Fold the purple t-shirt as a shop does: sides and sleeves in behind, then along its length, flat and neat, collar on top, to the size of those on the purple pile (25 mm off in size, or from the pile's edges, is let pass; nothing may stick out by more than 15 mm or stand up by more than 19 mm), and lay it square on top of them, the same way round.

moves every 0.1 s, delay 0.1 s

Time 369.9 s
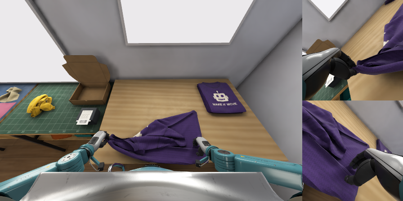C552 R568665286500600492504508600036t515522624i521573625m504573625e626576243 L438649295501599517492517402000t511457623i521445625m505443625e377580227 E500552

R499511500
R500507499
R500504499
R500501500
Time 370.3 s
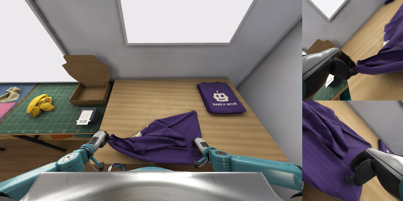C552 R567668286500600492503508600037t514521624i521573625m504573625e625579244 L438649295501599517492517402000t511457623i521445625m505443625e377580227 E500552

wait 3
Rt501502500
Rt501510498i500494499m500497499
Rt501502500i500499500m500499500
Rt501510498i500494499m500496499
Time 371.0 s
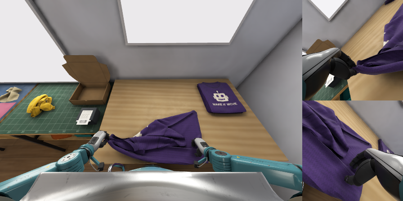C552 R567668286500600492503508600033t515524623i521572625m504573625e625579244 L438649295501599517492517402000t511457623i521445625m505443625e377580227 E500552

R500501501t500497502i500500501m500500501
Rt500502500i500498500m500499500
Rt501512497i499491498m500495499
Rt500497500i500501500m500499500
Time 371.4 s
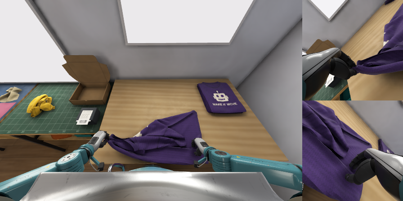C552 R567669287500600492503508600028t515527624i521569625m504571625e624579244 L438649295501599517492517402000t511457623i521445625m505443625e377580227 E500552

Rt499496501i500503501m500501501
Rt500501500i500499500m500500501
R500500501t501514497i500491498m500496499
Rt501517495i500489497m500494498
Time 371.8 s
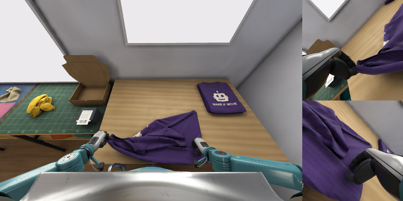C552 R567669287500600492503508600025t515529623i521568625m504570625e624579244 L438649295501599517492517402000t511457623i521445625m505443625e377580227 E500552

Rt499495501i500504501m500501500
Rt499496502i500502502m500499501
Rt500502500i500498500m500497500
R500500501t502517494i499488496m500493498
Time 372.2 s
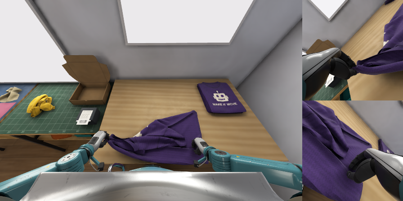C552 R568669287500600492503508600015t515535622i521564625m504567625e624579244 L438649295501599517492517402000t511457623i521445625m505443625e377580227 E500552

Rt503524490i499483494m500490497
Rt502515494i500490496m500493498
Ri500491497
Rt502508497m500498500
